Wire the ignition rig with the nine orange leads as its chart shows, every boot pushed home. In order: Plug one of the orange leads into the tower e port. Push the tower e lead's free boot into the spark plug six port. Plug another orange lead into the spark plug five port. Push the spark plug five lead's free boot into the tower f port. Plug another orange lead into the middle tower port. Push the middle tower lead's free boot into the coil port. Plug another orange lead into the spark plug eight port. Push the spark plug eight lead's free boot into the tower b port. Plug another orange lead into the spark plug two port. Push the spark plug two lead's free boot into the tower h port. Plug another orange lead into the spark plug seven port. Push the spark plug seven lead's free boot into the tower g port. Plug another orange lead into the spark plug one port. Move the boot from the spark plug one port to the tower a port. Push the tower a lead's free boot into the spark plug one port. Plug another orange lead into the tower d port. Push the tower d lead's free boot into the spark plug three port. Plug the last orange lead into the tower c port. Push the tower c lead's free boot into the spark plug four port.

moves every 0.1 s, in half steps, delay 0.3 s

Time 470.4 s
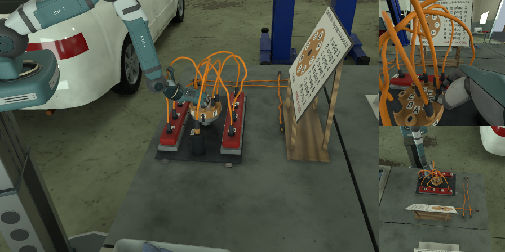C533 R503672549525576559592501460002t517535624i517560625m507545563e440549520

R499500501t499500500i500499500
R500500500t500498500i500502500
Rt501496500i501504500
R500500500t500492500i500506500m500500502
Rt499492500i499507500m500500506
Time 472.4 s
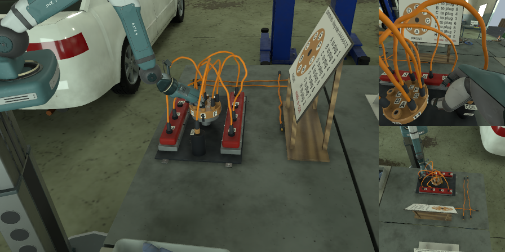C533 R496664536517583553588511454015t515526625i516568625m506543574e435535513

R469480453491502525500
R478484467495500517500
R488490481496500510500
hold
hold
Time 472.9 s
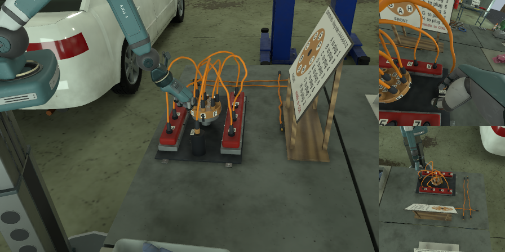C533 R485657520496589545580530449015t515526625i516568625m506543574e427521504

hold
R496490496499500504500
R490474491498500509500
R481456485498500514500
R475442483497500521500
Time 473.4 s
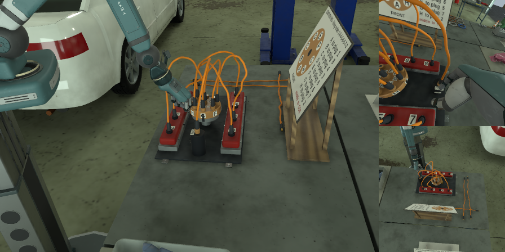C533 R483656518493589544580532448015t515526625i516568625m506543574e427520503

R466424481496500529500
R461410481496498531500
R455402481495494536500
R454400485495494539500
R458408489498494536500
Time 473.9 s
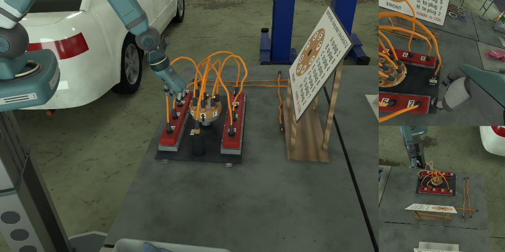C533 R476641514478588542573544447015t515526625i516568625m506543574e417511501

R464422495497494530500
R471440496499494526500
R480456498498494520500
R490476499
hold
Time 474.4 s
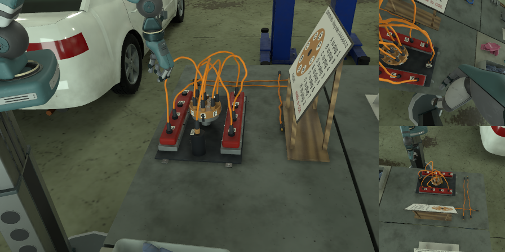C533 R464617511451578538559562449015t515526625i516568625m506543574e402501499

R497498500
hold
R500500500 B500500501
B500500508
B500500521
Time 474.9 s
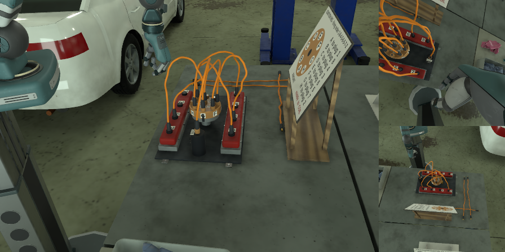C533 R462613511446576537557565450015t515526625i516568625m506543574e402501499

B500500536
R497500503 B500500550
B500500562
R500500503 B500500570
B500500575
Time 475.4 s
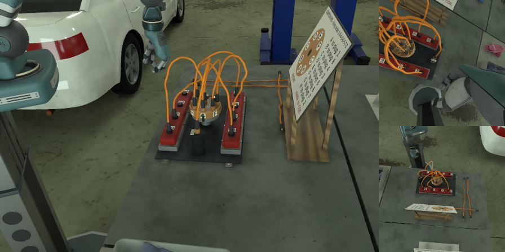C533 R461614519444576533561565454015t515526625i516568625m506543574e401501502

B500500576
B500500574
B500500569
B500500561
B500500549
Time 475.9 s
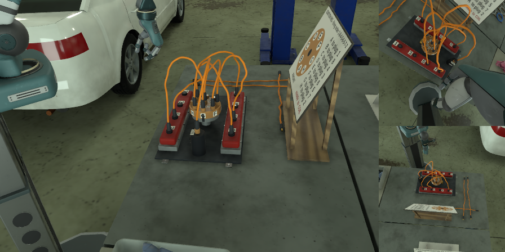C533 R450614547437576518570565471015t515526625i516568625m506543574e398501515

B500500535
B500500520
R503500497 B502500509
B508500507
B518500515
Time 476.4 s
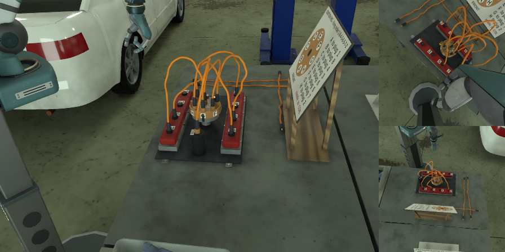C533 R439614565435576506574565485015t515526625i516568625m506543574e392501525

B529501525
B539501535
B547502541
B554502548
R499500501 B561503554
